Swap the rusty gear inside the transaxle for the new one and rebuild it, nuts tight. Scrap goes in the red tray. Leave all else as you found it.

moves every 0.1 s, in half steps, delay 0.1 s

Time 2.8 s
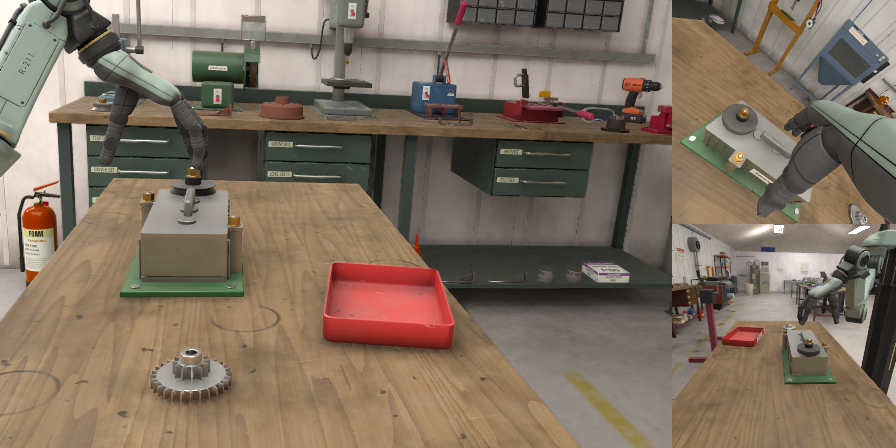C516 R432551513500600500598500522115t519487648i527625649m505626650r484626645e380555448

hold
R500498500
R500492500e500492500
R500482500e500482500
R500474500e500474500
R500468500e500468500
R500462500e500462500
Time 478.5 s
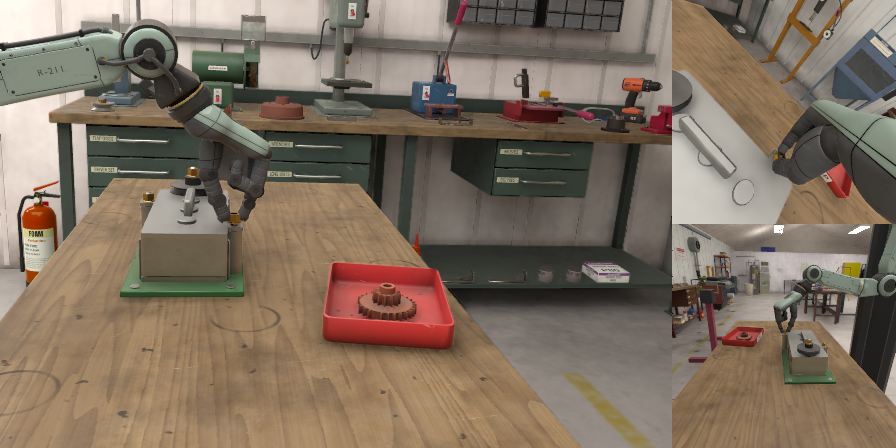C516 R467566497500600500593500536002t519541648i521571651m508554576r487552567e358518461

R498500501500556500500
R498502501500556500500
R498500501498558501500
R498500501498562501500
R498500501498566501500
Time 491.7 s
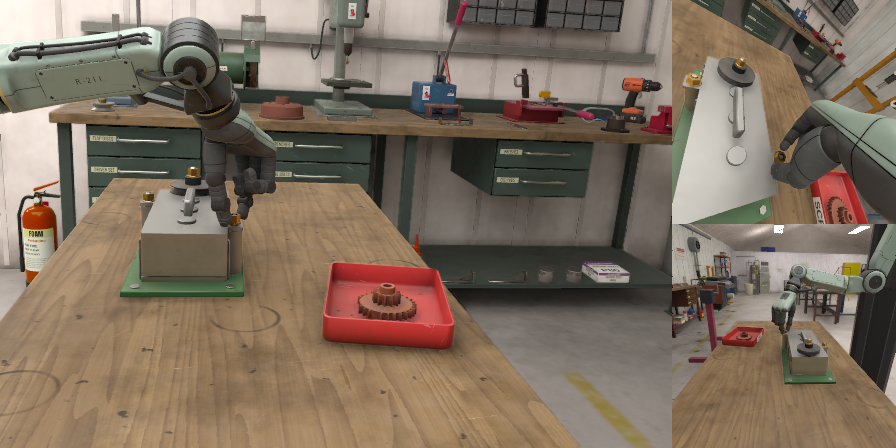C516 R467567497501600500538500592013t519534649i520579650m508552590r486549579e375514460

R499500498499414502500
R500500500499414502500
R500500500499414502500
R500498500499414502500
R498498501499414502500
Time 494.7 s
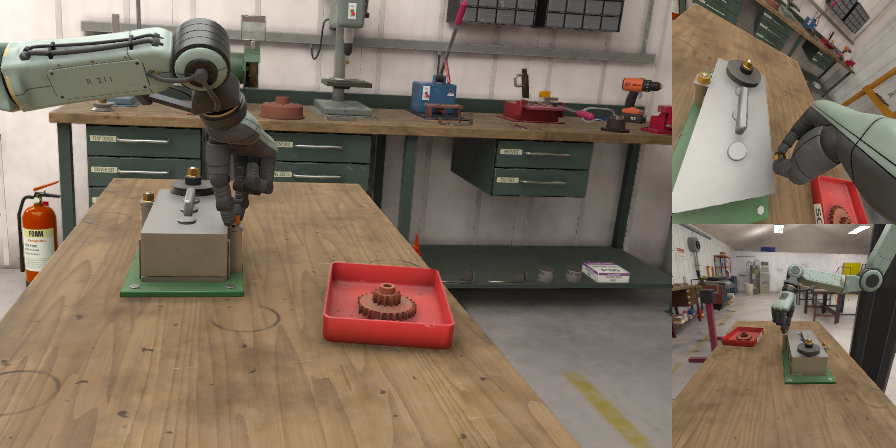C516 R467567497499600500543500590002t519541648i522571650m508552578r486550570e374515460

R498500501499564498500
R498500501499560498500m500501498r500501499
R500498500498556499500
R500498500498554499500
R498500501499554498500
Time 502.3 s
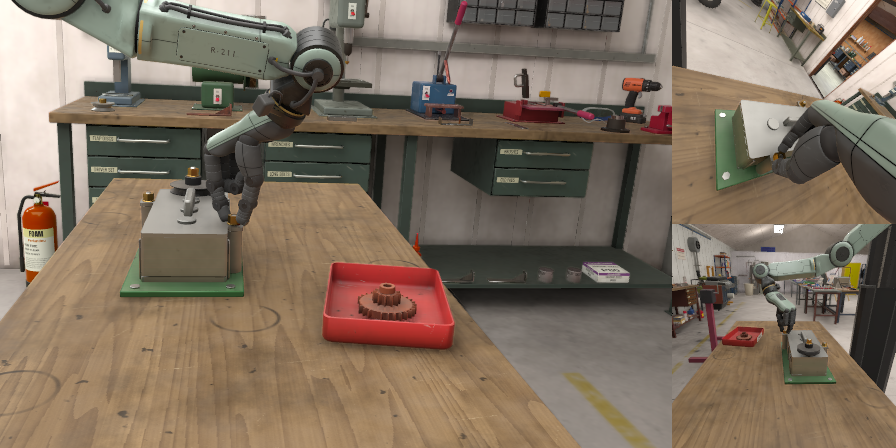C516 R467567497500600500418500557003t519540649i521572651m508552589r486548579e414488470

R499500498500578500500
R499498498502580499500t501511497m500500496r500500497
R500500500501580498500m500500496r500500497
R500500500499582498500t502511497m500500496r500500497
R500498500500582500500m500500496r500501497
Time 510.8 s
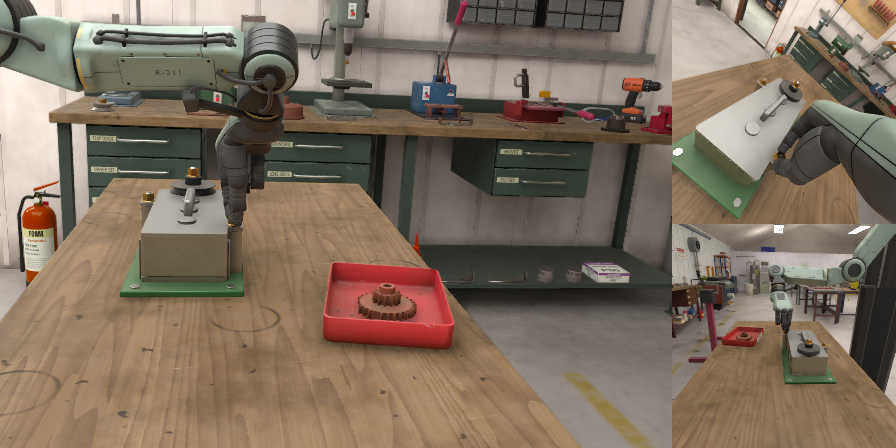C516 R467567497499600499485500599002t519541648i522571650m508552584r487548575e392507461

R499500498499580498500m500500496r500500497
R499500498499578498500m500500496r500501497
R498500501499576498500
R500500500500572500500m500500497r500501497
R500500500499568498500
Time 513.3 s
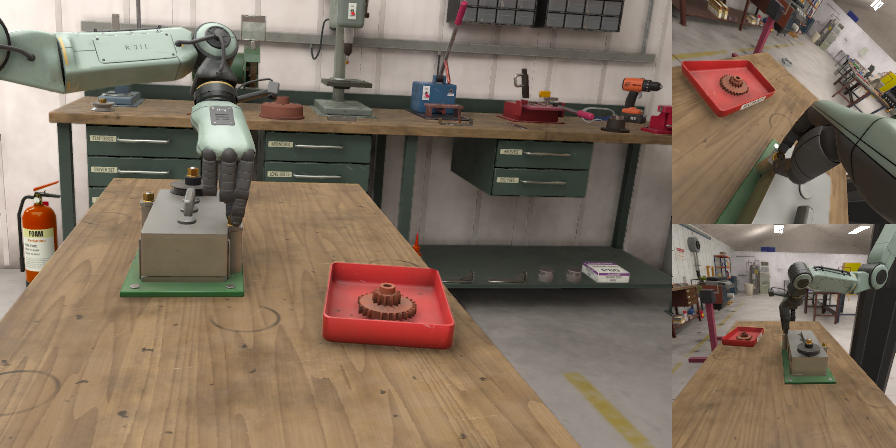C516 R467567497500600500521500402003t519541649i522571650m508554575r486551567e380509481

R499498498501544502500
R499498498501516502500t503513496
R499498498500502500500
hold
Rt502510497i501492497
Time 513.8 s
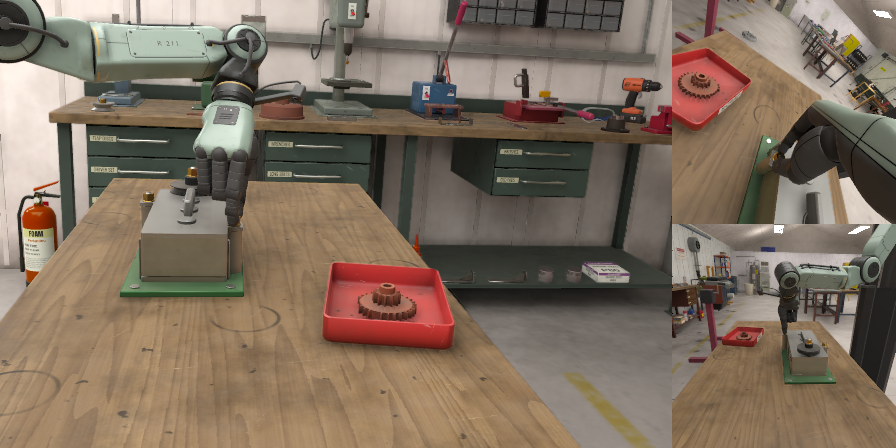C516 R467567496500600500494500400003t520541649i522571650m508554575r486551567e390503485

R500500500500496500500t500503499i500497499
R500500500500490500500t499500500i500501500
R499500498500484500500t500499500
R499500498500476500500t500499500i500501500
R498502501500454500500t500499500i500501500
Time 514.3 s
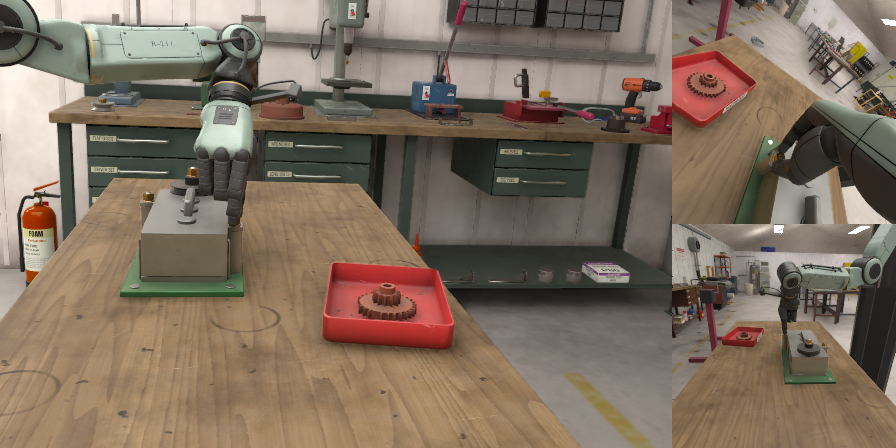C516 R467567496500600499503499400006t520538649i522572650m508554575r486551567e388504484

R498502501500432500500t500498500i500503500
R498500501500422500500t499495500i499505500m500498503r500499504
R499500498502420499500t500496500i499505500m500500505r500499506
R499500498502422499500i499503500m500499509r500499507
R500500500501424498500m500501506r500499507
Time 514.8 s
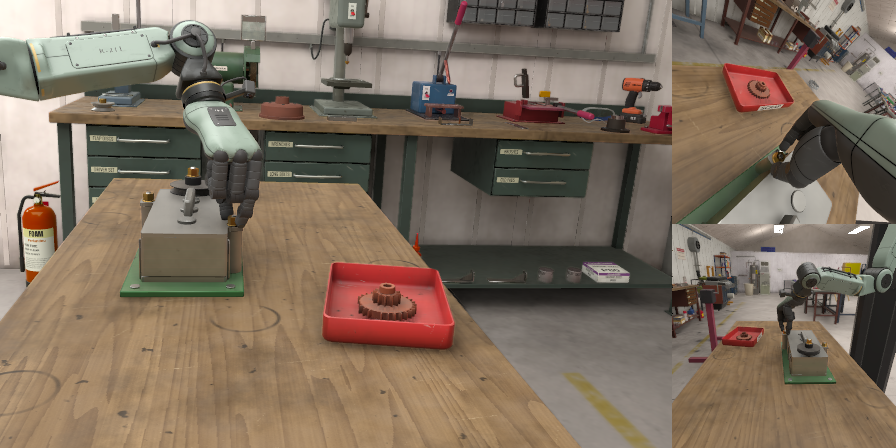C516 R467567496499600500563501423013t519534649i521578650m508553579r486550572e373513476

R501500502501428498500m500500503r500499506
R500500500499432498500m500500503r500499504
R500500500500434500500m500500503r500499502
R498500501502438499500r500499501
R500500500504442499500m500500503
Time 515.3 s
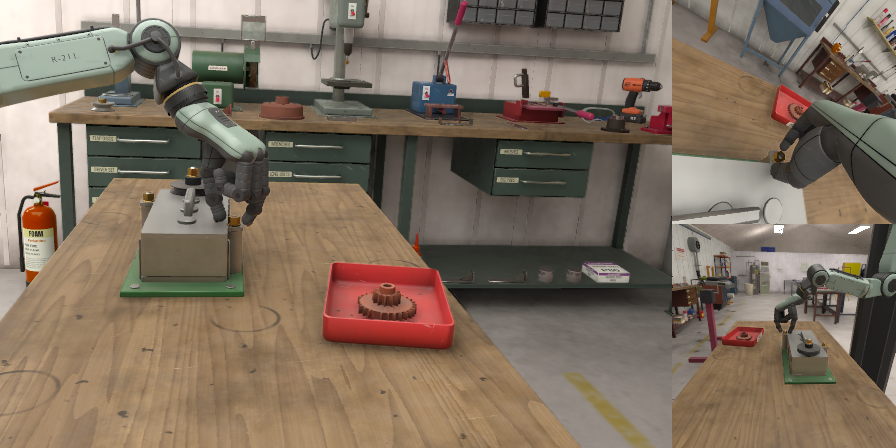C516 R467567496499600499597501478013t519534649i520578650m508553586r487549579e360518466

R500500500502446499500
R502500499502448499500
R500500500502448499500m500500502
R499500498502448499500
R499500498500446500500
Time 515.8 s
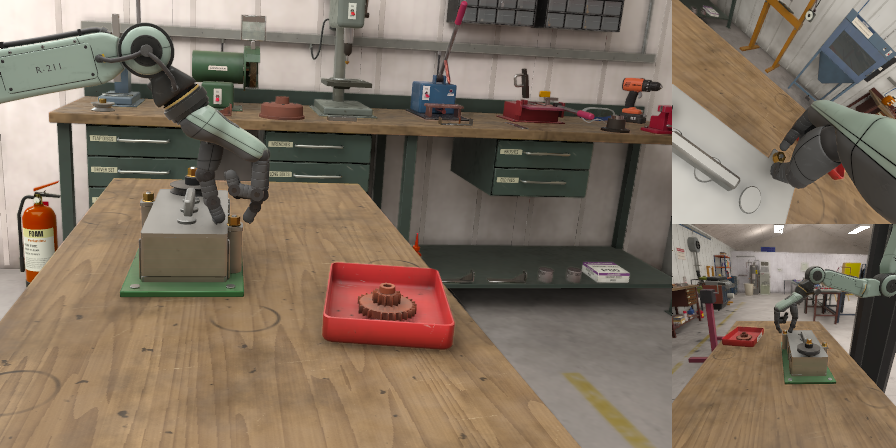C516 R467567497500600500596500529013t519534649i520578650m508553589r487548579e357519462

R500500500500446500500
R500500500500450500500
R502500499500468500500
hold
hold
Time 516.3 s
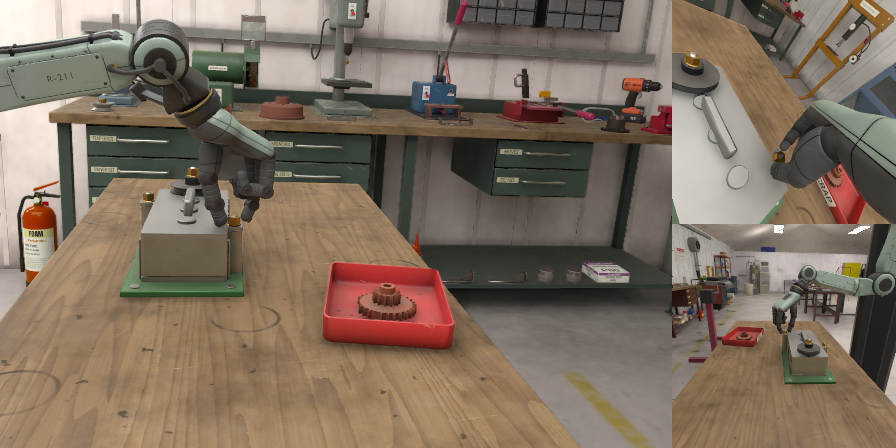C516 R467567496500600500577500564013t519534649i520578650m508553590r487548579e362518460

hold
hold
Rt500503500i500499500
R500500500500504500500t500506500i501496500
R498500501500506500500
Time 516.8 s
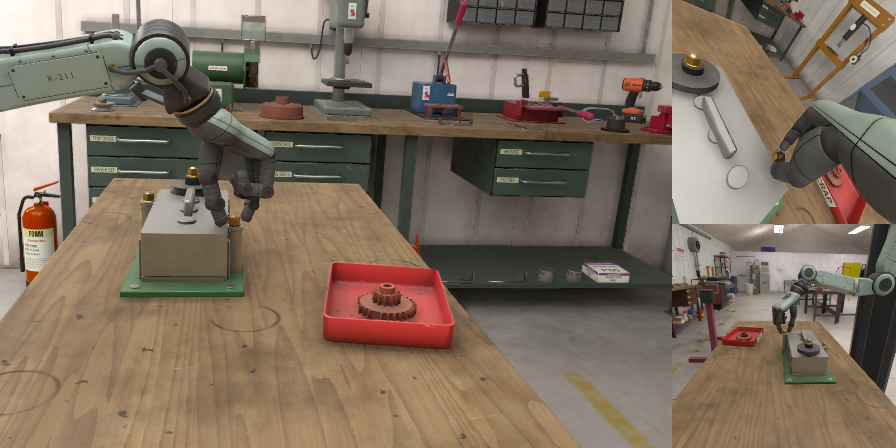C516 R467567496500600500577500563011t520535649i520578650m508553590r487548579e363518460

R498500501500508500500t500505500i500496500
R500500500500510500500t500504500i500496500
R500500500500516500500t500501500i500496500
R500500500500532500500t500502499i500499500
R500500500500548500500t501507498i501496499m500499498r500500499
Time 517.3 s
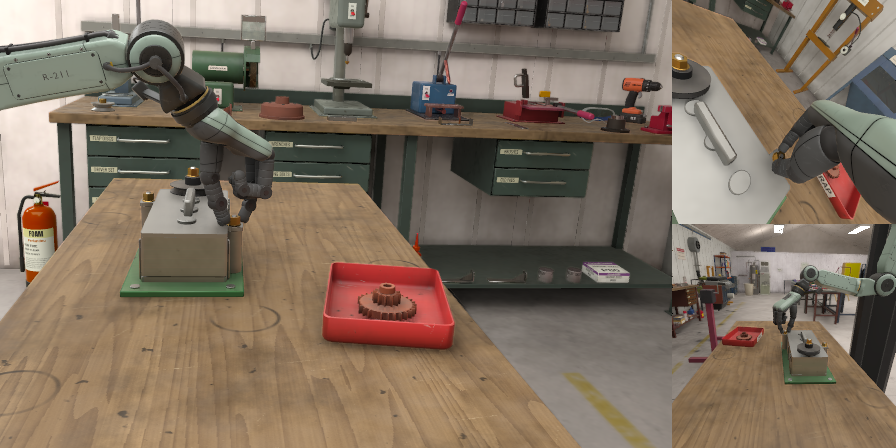C516 R467567496500600500585500553004t519540649i521573650m508553590r487548579e361518461

R498500501500554500500t501512496i501492497m500499496r500500497
R498500501499554498500t502514496i502488496r500500496
R500500500499554498500m500500496
R501498502500554500500m500500496r500500497
R501498502500556500500m500500496r500500497
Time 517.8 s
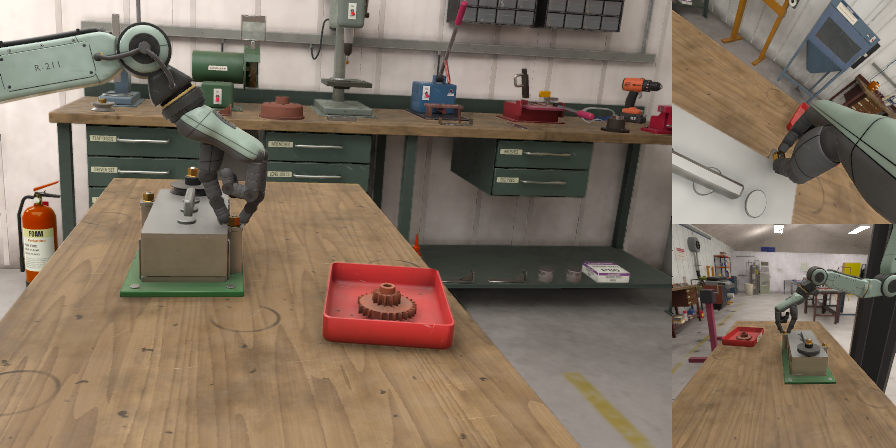C516 R467567496500600500600500505001t519542648i521572650m508552585r487548575e356519462

R500500500500558500500m500500496r500500497
R500500500500562500500m500500496r500501497
R501498502498564501500m500500496r500501497
R502500501498558501500
R502500499500546500500m500501497r500501497
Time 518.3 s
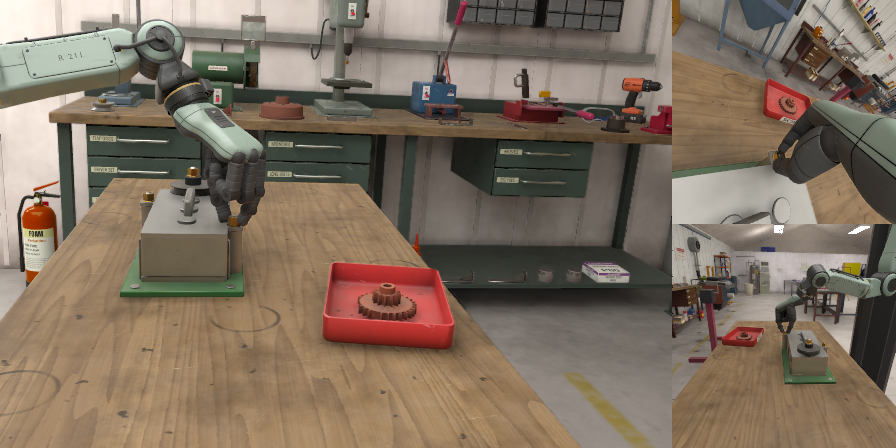C516 R467567497500600500587500450001t519542648i521572650m509552579r487549571e361518467

R502498499500526500500
hold
R502498499501502502500t503513496m500501499r500502499
hold
hold
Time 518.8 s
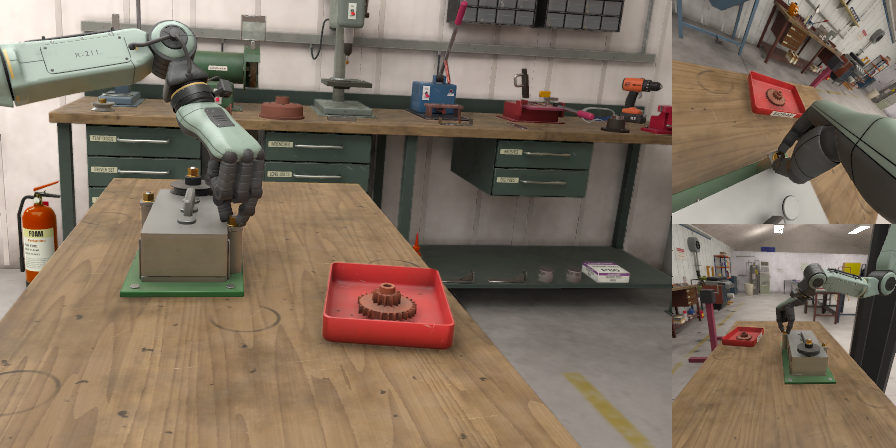C516 R467567497500600500577500436002t519542649i522572650m509554576r487551568e366516471

R500500500500510500500t504516495i502487496
R500500500500524500500t504524491i503479492
R502500499500532500500t504525491i503478491
R502498499500536500500i504477491
R500498500500536500500
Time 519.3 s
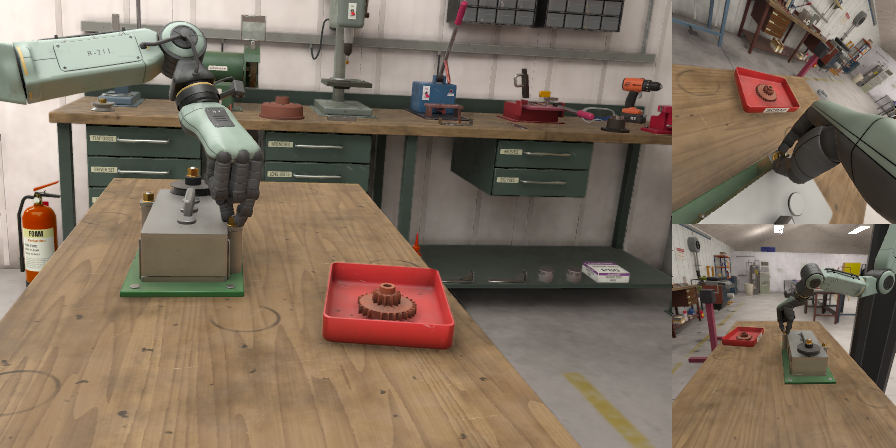C516 R467567497500600500564500423002t519542648i521571649m509554576r487552567e369515473

R502498499501534502500t505526490
R502498499501532502500
R499498498500528500500
R499498498500526500500
R499498498501524502500
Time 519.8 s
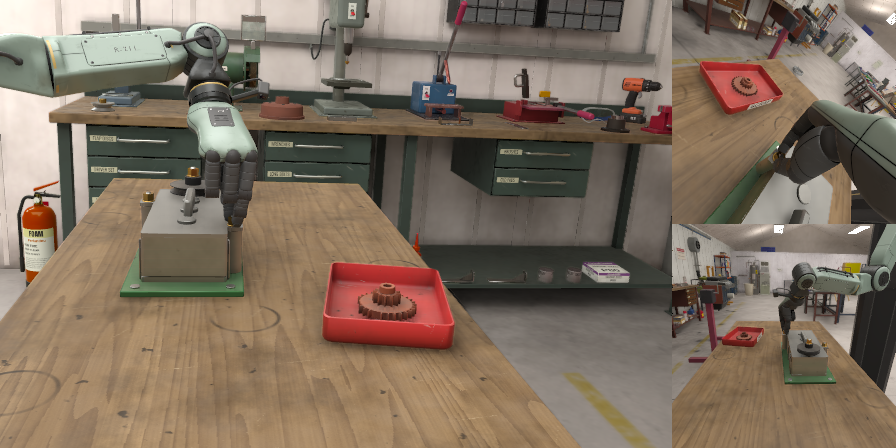C516 R467567497501600500538500408002t518542648i521571650m509554576r487552567e377511478

R501498498501520502500
R499498498498518501500
R499498498498516501500
R499498498500514500500
R499498498t507526490
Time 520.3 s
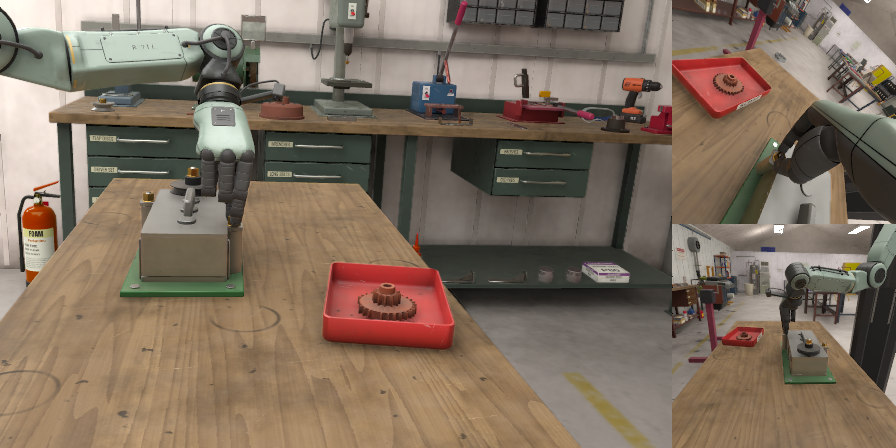C516 R467567497500600499521499402001t518542648i521571650m509554576r487552567e382508482

hold
hold
R499498498500510500500
R499498498500520500500
R499498498501522502500
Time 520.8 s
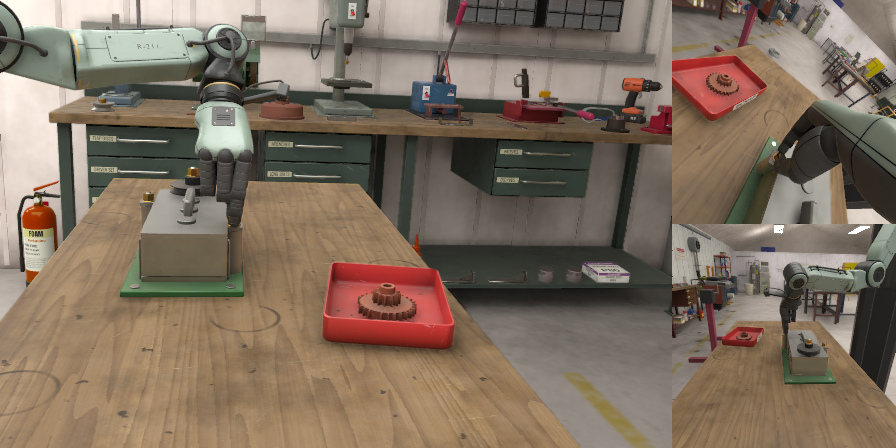C516 R467567497500600500514499401002t518542648i521571649m509554576r487552567e384507482

R499498498501520502500t508526490i504478491
R499498498500516500500
R499498498500514500500
hold
hold
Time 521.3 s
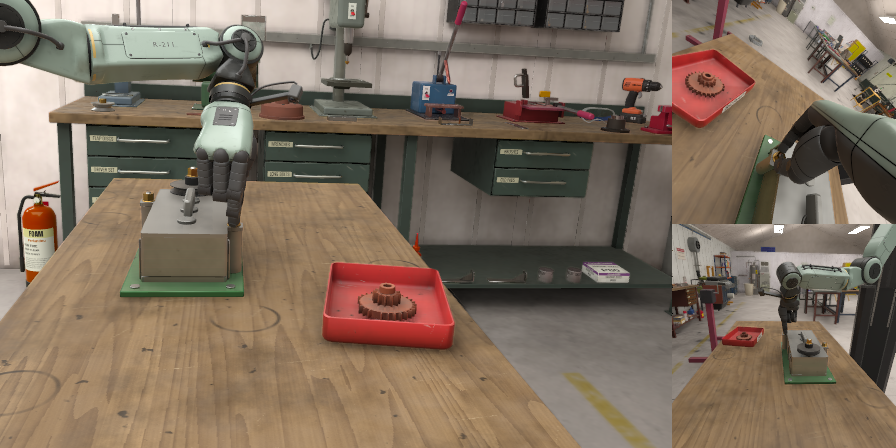C516 R467567497500600500498500400001t517542648i522571650m509554576r487552567e389504485

R499498498500498500500t508520493i502484494
R499498498500492500500t503507498i501494498
R499498498500484500500t500499500i500501500
R499500498500476500500
R498500501502454499500i500501500
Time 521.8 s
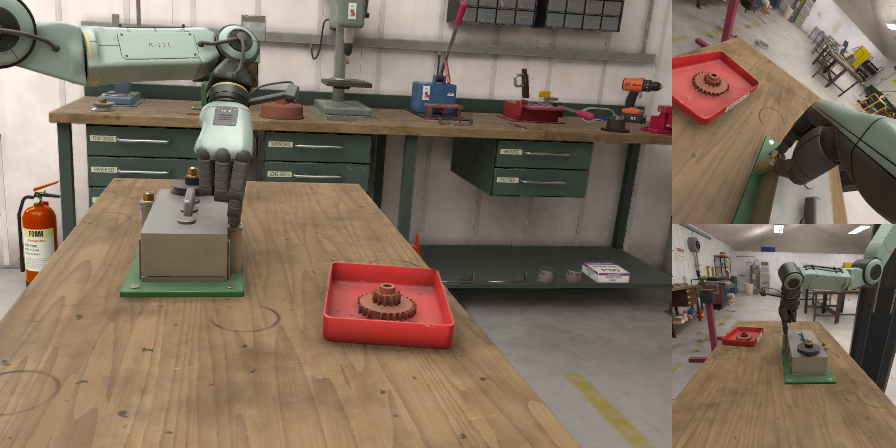C516 R467567496500600499507499400004t517540649i522572650m509554576r487552567e387505484

R498500501502432499500t500500499i500501500
R498500499500422500500t500498500i499503500
R498500499500420500500t501493500i499506500m500498503r500499503
R500500500499420498500t502493500i499507500m500498505r500499506
R500500500501422498500t502496500i499504500m499499509r500499506
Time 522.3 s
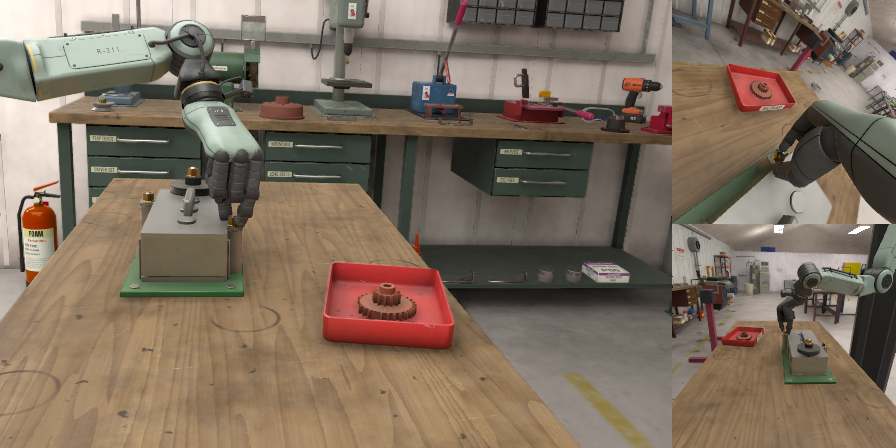C516 R467567496499600500566500425011t517535649i521577650m509553577r487551569e372514475

R500500500502426499500i499500500r500499507
R498500501501436498500t501501500m500500504r500499505
R498500501501460498500i500499500m500500503r500498505
Rm500500503
hold
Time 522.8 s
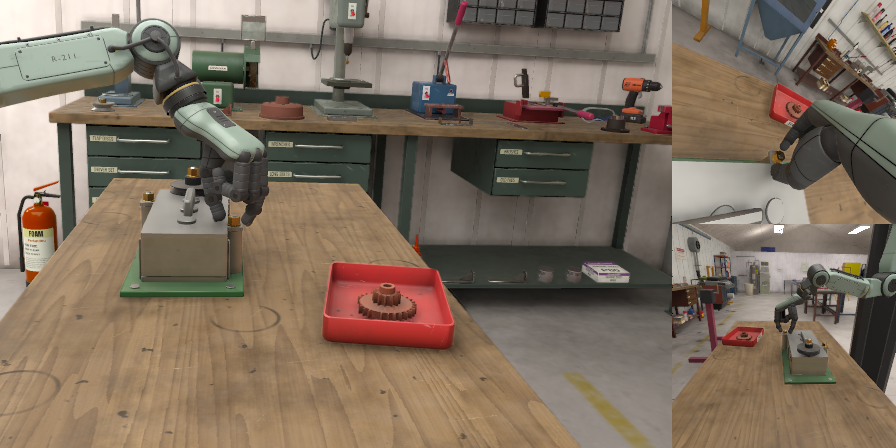C516 R467567496500600500595500469013t519533648i520579650m508552586r487549579e360518466

R500502500m500500503
hold
hold
hold
R498502501
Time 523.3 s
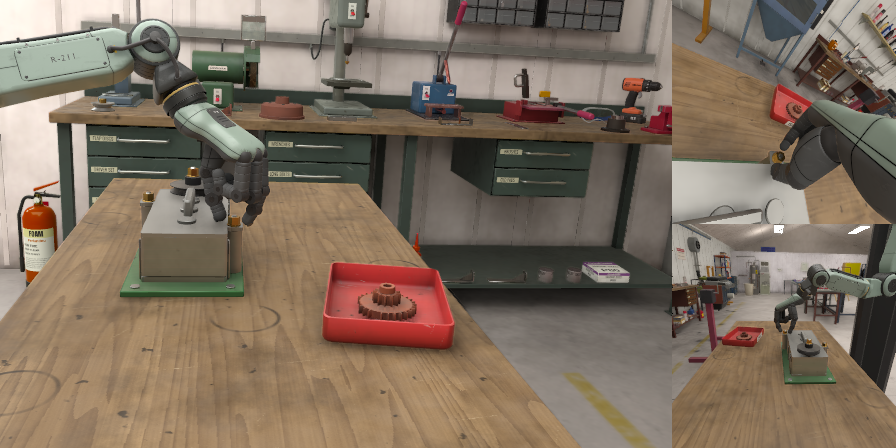C516 R467567496500600500595500468013t519533648i520579650m508552589r487548579e359518465

hold
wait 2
Rt500503500i500497500
Rt500504500i500496500
R500500500500502500500t500504500i500496500
R500500500500504500500t500504500i500496500
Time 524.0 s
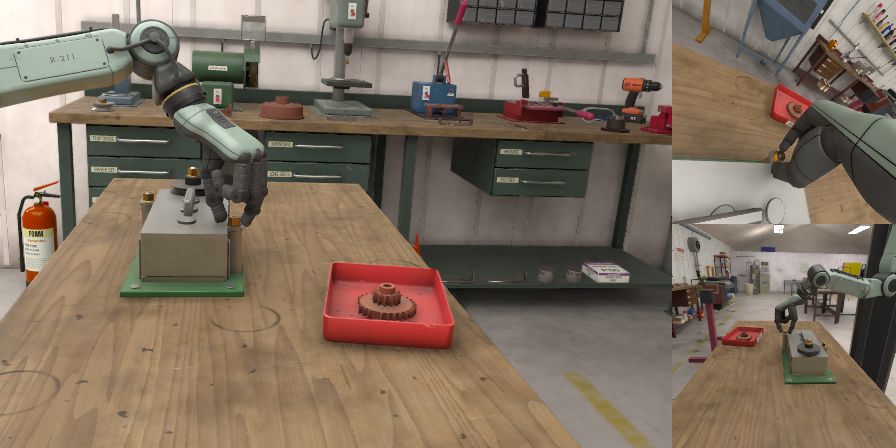C516 R467567496500600500595500468009t519536648i521576650m508552589r487548579e359518465

R500500500500506500500t500504500i500496500
R500500500498508501500t500504500i501496500
R500500500498514501500t500504500i500500499
R500500500500522500500t500499500i500499500
R500500500500522500500t501508497i501490497m500500499r500500499
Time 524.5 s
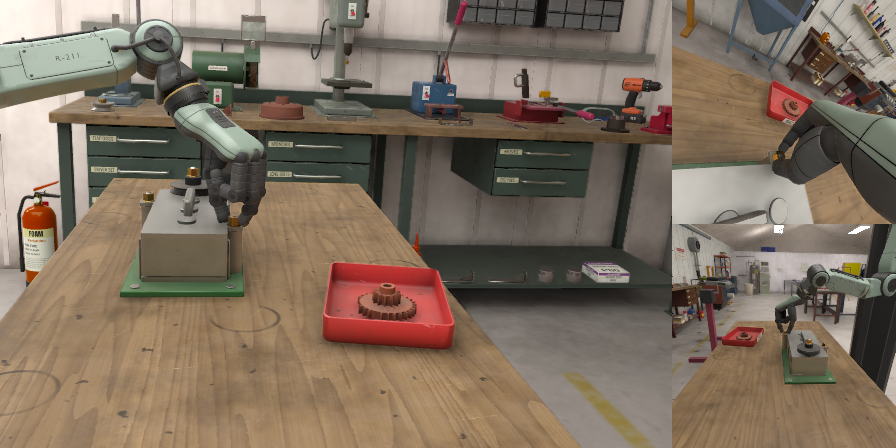C516 R467567496500600500591500459004t519540649i521574650m508552589r487548579e361518467

R500500500500520500500t502517494i503481494m500500496r500500496
R500500500500516500500t503525491i504475490
R500498500500514500500m500500496r500500496
Rt505523492m500500496r500500497
Ri504477491m500500496r500500497
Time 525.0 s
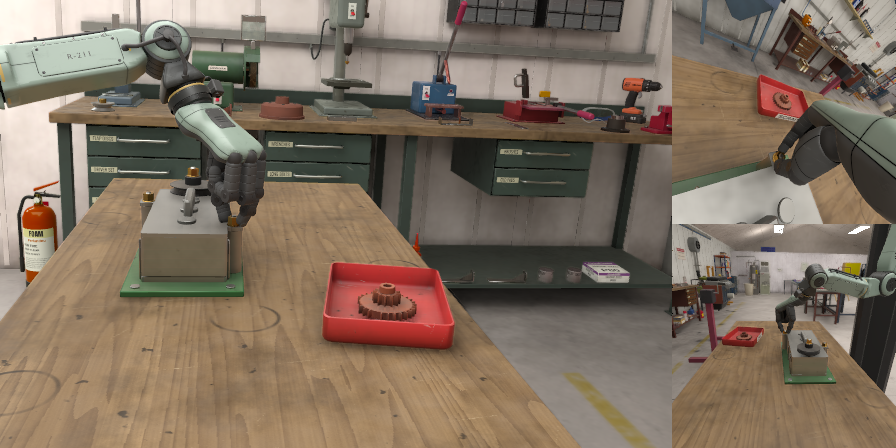C516 R467567496500600500583500445001t517542648i521571650m508552585r487548575e363517469

Rt506524491m500500496r500501497
hold
Rt505518494i503483494m500500498r500500498
Rt502506498i501494498m500500501r500499500
Rt500499500i500501500m500500502r500499502
hold
Rt500499500r500500501
Ri500500499
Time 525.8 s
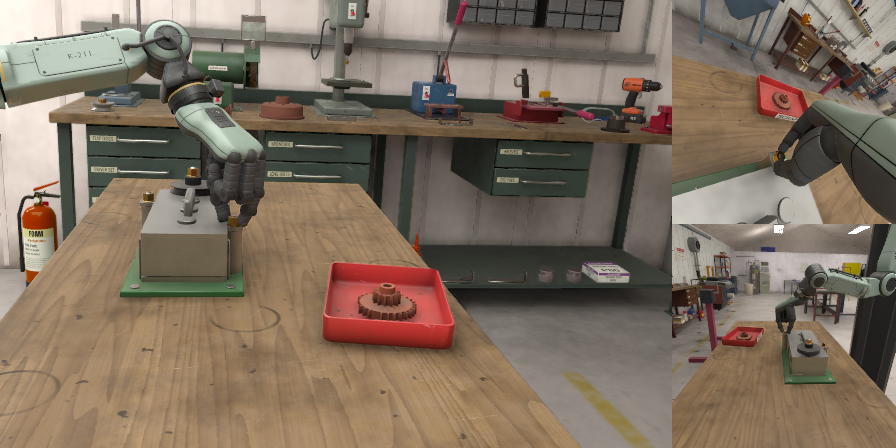C516 R467567496500600500583500445005t517539648i521573650m508552582r487548573e364517469

Rt500497500i499502500
Rt501492500i499507500m500500502r500500502
Rt502492500i499509500m500499504r500500504
Rt502495500i499506500m500499504r500500505
Ri499502500m500500503r500500504
Ri500499500m500500503r500500503
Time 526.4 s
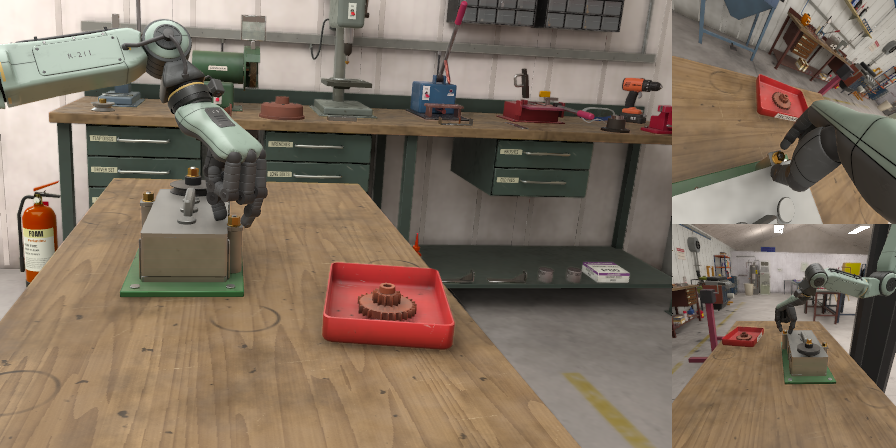C516 R467567496500600500583500445016t519531648i520582650m508551586r487548577e364517469

hold
Rm499501502
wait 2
R500492500t501502500i500497500
R498480501t501500500i499500500
R496462499
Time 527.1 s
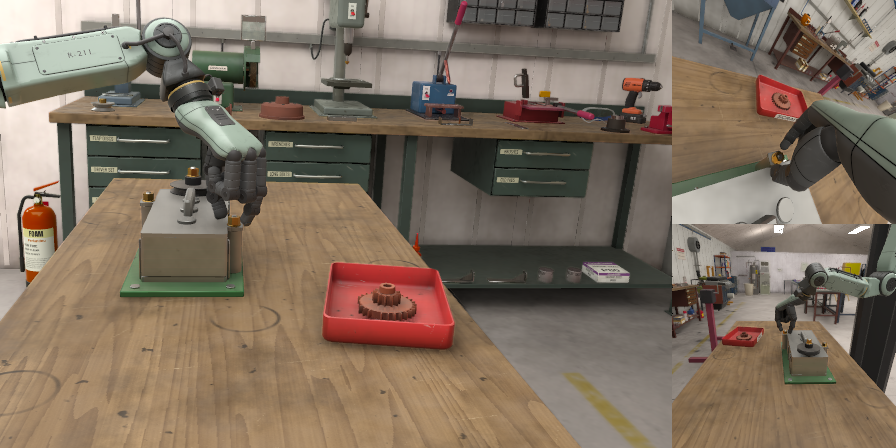C516 R467566496500600500583500445015t519532648i520580650m508552589r487548579e364517469

R489446497i500501500
R474432495
R459426493
R454434492
R460448490
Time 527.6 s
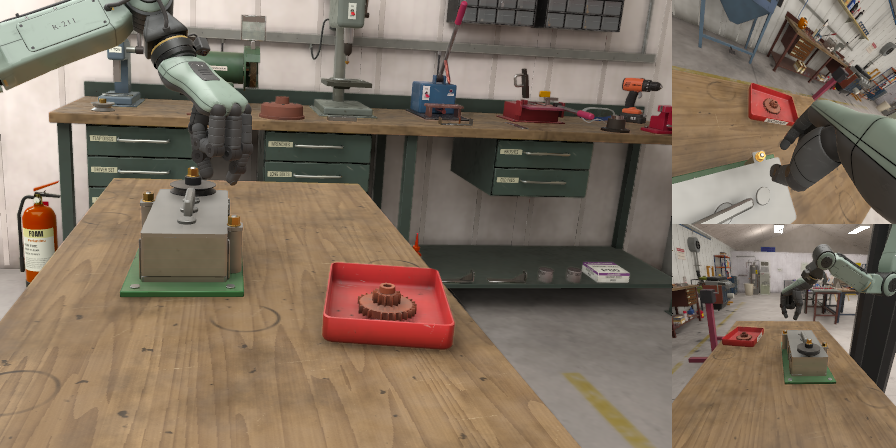C516 R460549495501600500583500445016t520531648i521581650m508553589r487548579e361517468

R471466493
R484478496
R494490500
R498498501
hold
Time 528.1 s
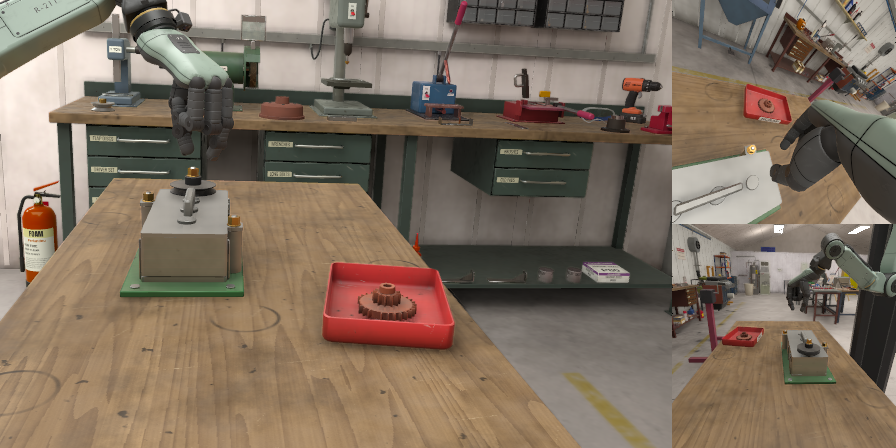C516 R455542494500600500583500445017t520531648i521581650m508553589r487548579e358518467

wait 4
R502498499
hold
R500500500
hold
hold
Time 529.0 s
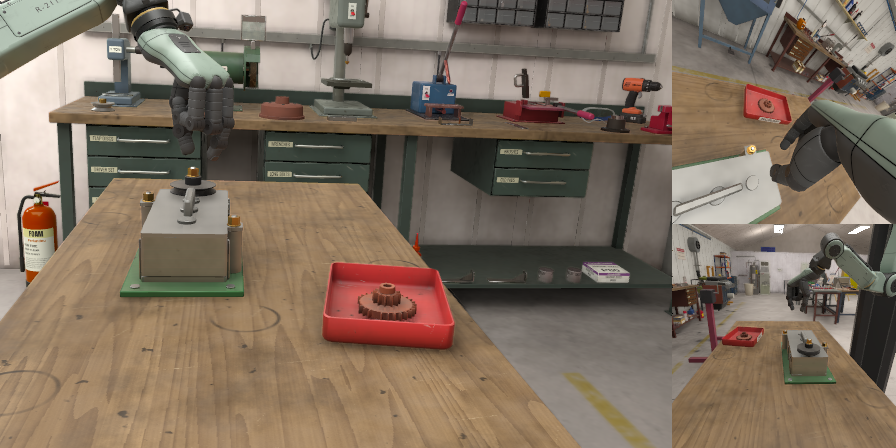C516 R455542494500600500583500445017t520531648i521581650m508553589r487548579e359518467

hold
hold
hold
hold
hold
